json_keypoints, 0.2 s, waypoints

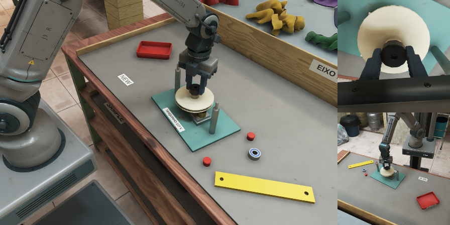R 538 -176 128, 0 0 -100, 18 -98 0, 38. Base. Camera 15 -579 661, 50 51 -70, 71 -70 0
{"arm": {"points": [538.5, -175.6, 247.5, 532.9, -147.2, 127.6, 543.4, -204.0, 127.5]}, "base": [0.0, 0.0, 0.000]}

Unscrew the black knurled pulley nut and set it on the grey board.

{"arm": {"points": [537.2, -175.8, 246.6, 528.6, -170.9, 126.6, 546.6, -180.1, 126.6]}, "base": [0.2, 0.0, -0.001]}
